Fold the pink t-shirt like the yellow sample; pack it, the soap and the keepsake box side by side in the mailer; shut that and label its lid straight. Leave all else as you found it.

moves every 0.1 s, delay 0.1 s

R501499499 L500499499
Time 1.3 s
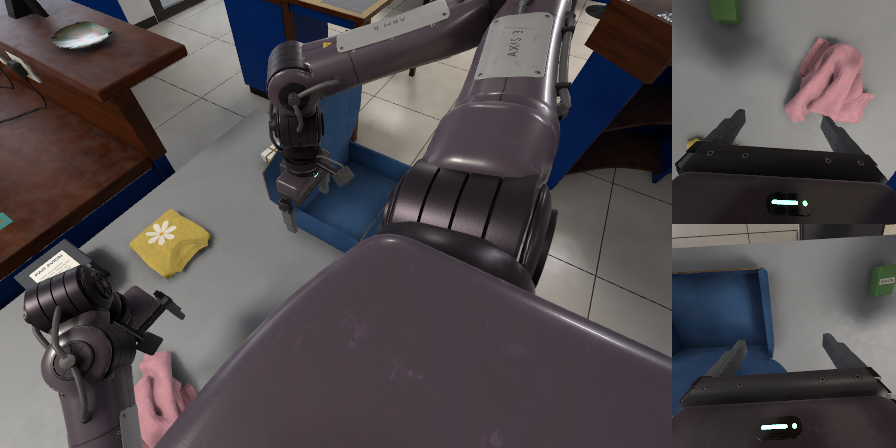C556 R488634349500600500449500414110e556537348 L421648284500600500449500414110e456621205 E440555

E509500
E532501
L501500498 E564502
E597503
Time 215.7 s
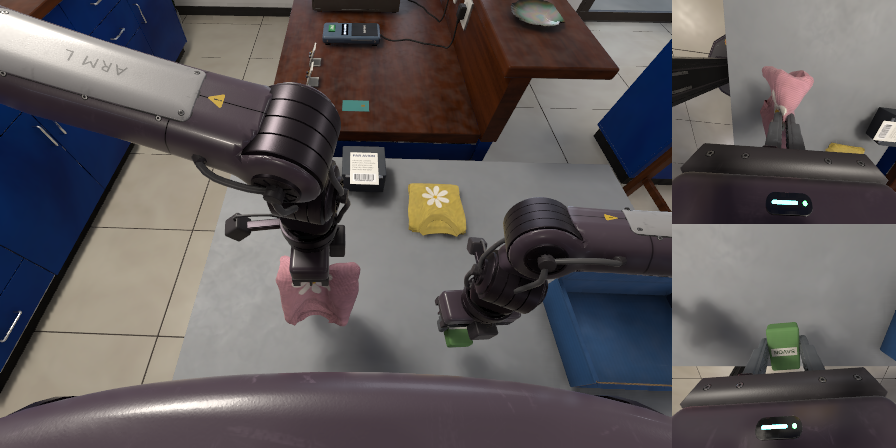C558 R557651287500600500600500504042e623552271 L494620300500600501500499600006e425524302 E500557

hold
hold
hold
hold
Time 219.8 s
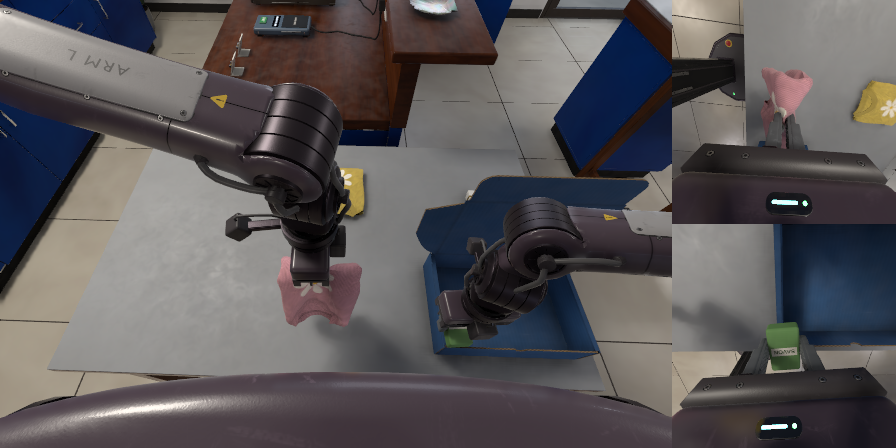C558 R557651287500600500600500504042e624552271 L494620300500600500501500600006e426524302 E500557

B500441499
B499442499
B499444499
B499446500
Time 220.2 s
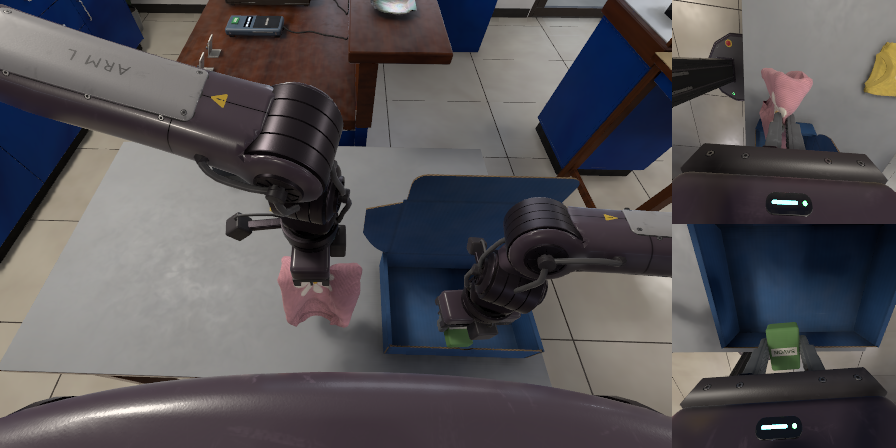C558 R557651287499600500600501504042e623552271 L494620300500600500501500600006e425524302 E500557

B499449500
B499452499
B499457499
B500463500
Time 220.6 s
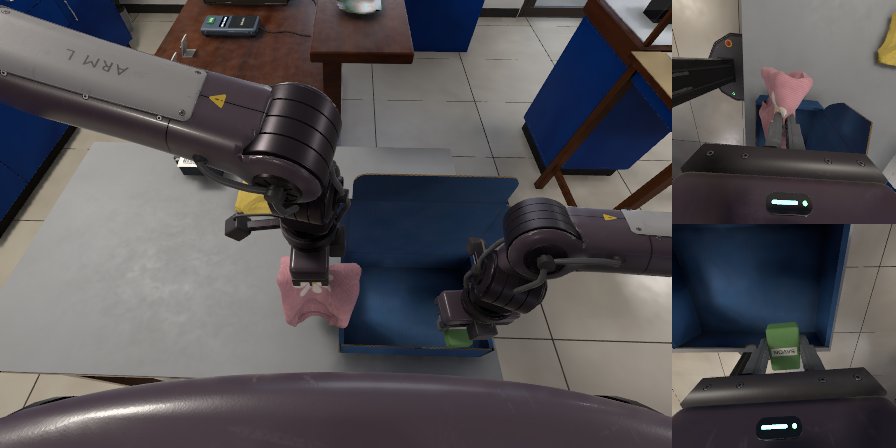C558 R557651287499600500600501504042e622552271 L494619300500600500501500600006e424524302 E500557

B500468500
B500474499
B499481500
B500489500
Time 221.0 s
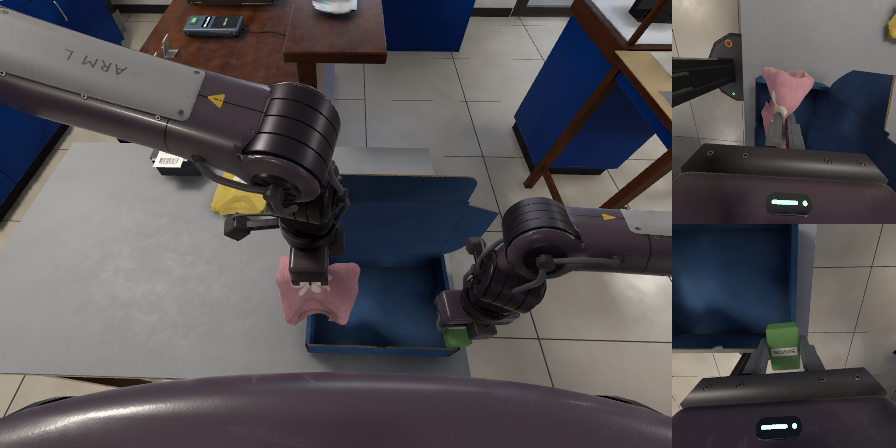C558 R556651287499600500600501504042e623552271 L493620300500600500500500600006e425524302 E500557

B500495500
hold
hold
hold
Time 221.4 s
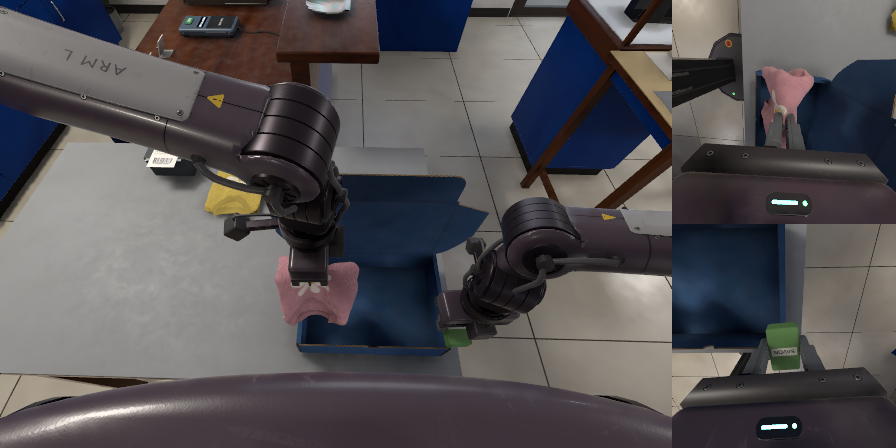C558 R557651287500600500600500504042e622552271 L493619300500600500501500600006e424524302 E500557

hold
hold
hold
hold
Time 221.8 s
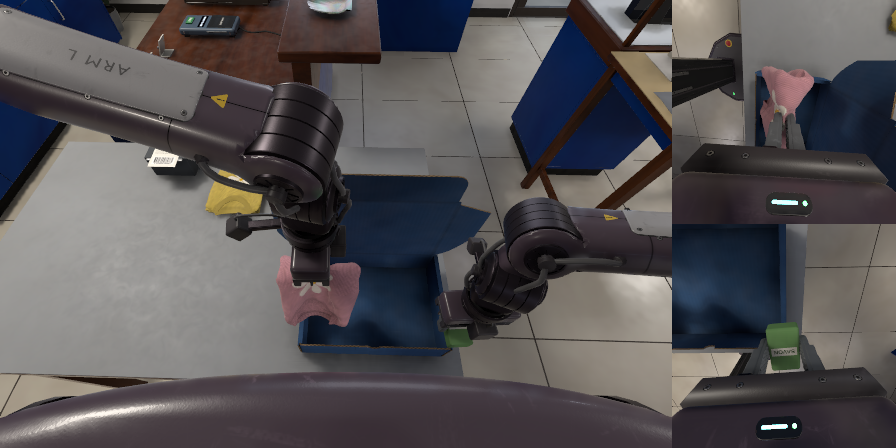C558 R557651287500600500600500504042e623552271 L494620300500600500501500600006e425524302 E500557

hold
hold
hold
hold
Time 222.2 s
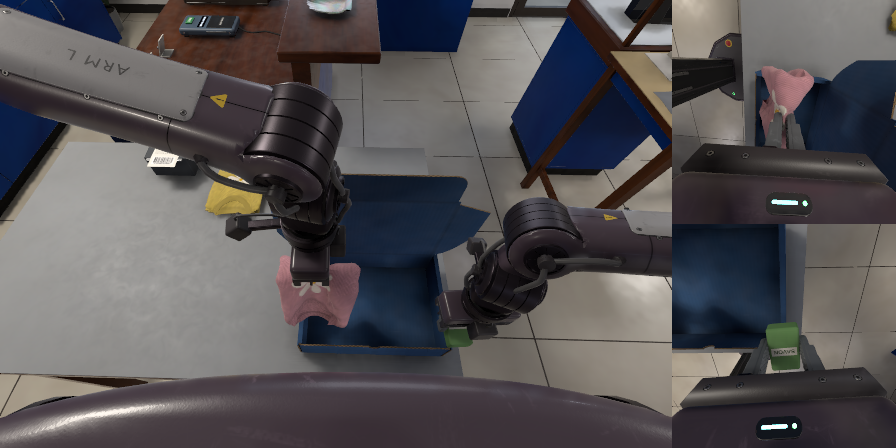C558 R557651287500600500600500504042e623552271 L494620300500600500501500600006e425524302 E500557

hold
hold
hold
hold
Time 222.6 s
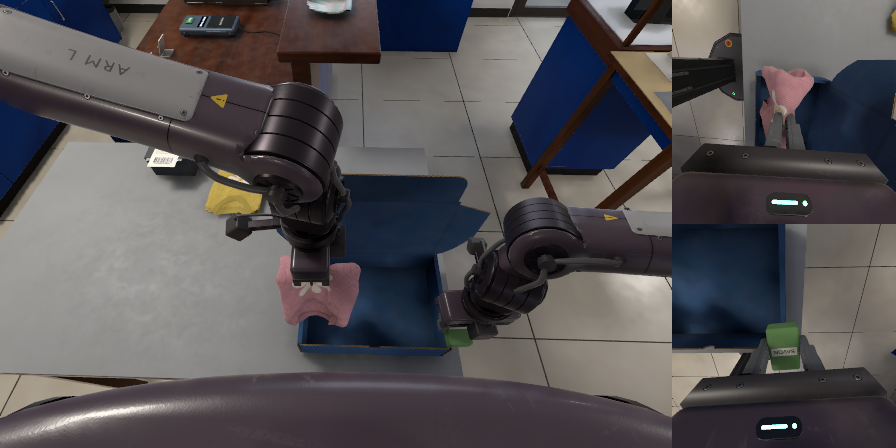C558 R557651287500600500600500504042e623552271 L494620300500600500501500600006e425524302 E500557

hold
hold
hold
hold
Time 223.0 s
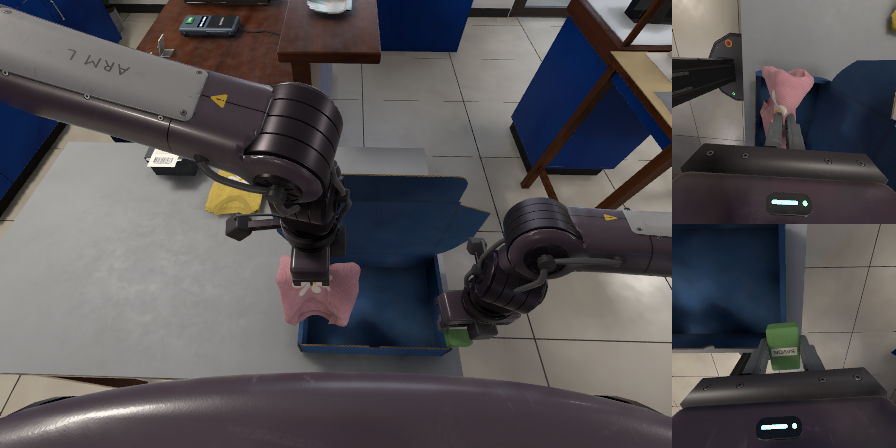C558 R557651287500600500600500504042e623552271 L494620300500600500501500600006e425524302 E500557

L498499499 B500500499
L496499499500499500500 B500500496
L493500499500498500500 B499499493
L491500499500498500500 B499498490
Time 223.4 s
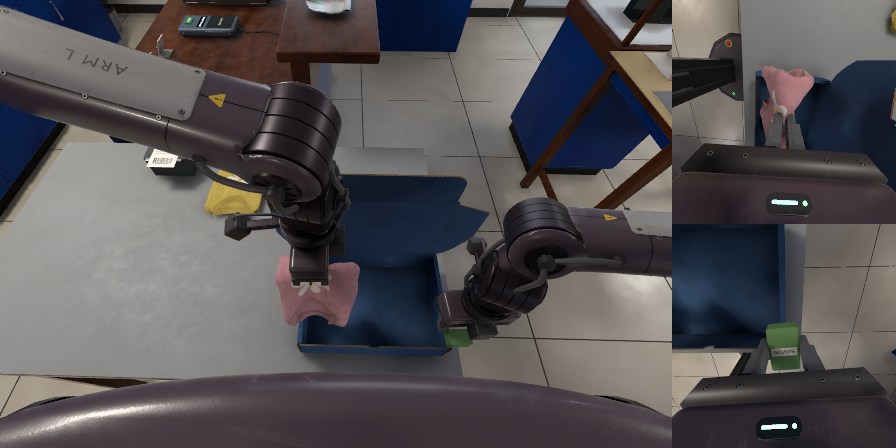C558 R557651287500600500600500504042e623552271 L493619300500600500500500600006e425524302 E500557

L490499498500498500500 B499498488
L489499498500497500500 B499498486
L487499499500496500500 B498497484
L485499499500496500500 B498497481
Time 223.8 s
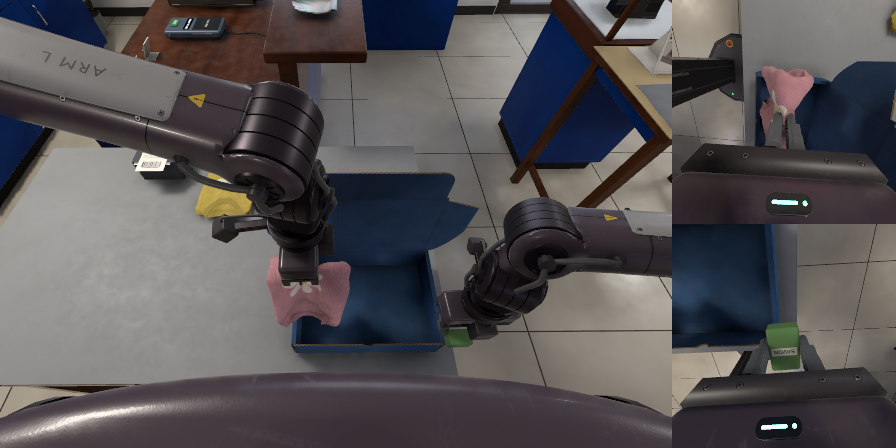C558 R557651287500600500600500504042e623552271 L489619300500600500496500600006e420524301 E500557

L484500498500496500500 B498497480
L483500498500496500500 B498496479
L482499498500496500500 B498496478
L482499498500495500500 B498496477
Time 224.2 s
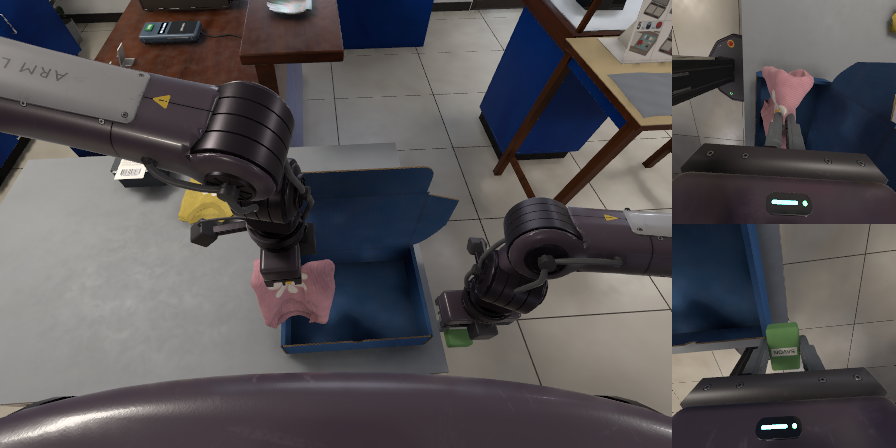C558 R557651287500600500600500504042e623552271 L483620300500600500490500599006e414525298 E500557

L482500497500495500500 B497497477
L482500497501495500500 B497497478
L483499496501496500500e486499490 B498497479
L484499496500496500500e487498490 B498496480
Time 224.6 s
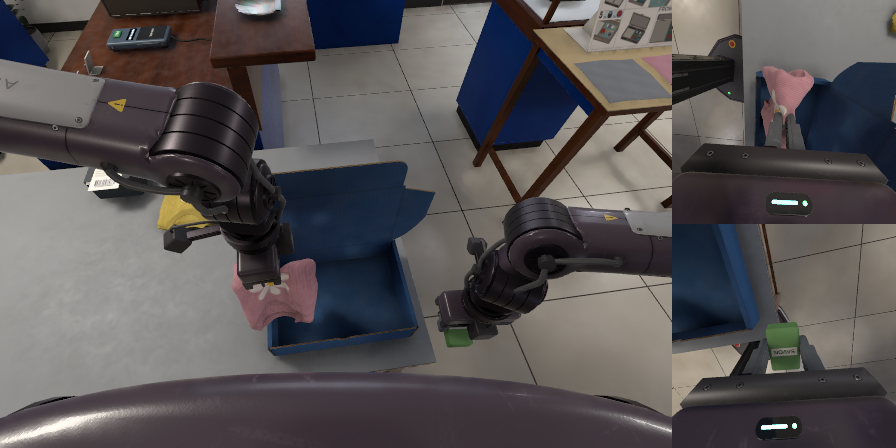C558 R557651287499600500600501504042e623552271 L475620300500600500483500598006e406526294 E500557

L485499497499496500500 B498496480
L487500497500496500500 B498497482
L488500497500497501500 B499498484
L489499497500497500500 B499498487
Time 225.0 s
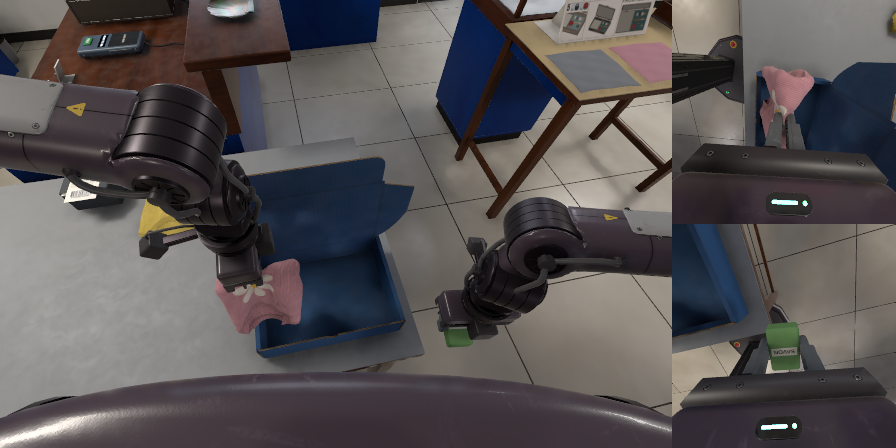C558 R557651287500600500600500504042e623552271 L469619299500600500477500597006e400526290 E500557

L491499497 B499498489
L493500497500498500500 B499499492
L495500498 B499499495
hold
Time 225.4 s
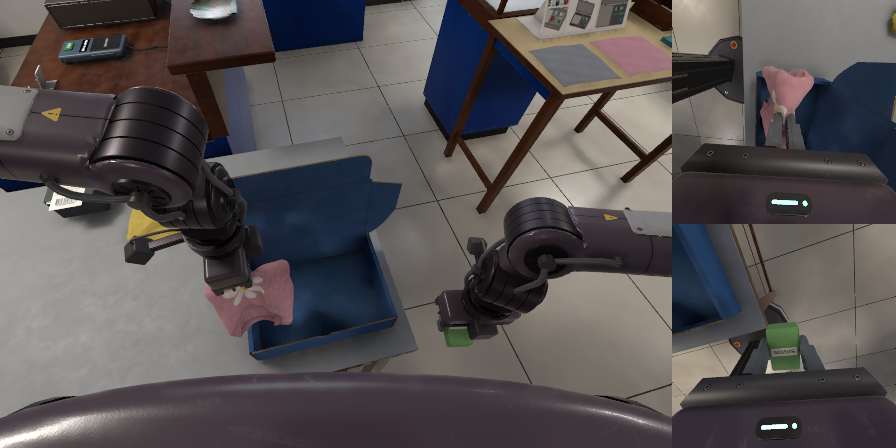C558 R557651287500600500600500504042e623552271 L465620298500600500473500596006e396527287 E500557

L499499499
hold
hold
hold
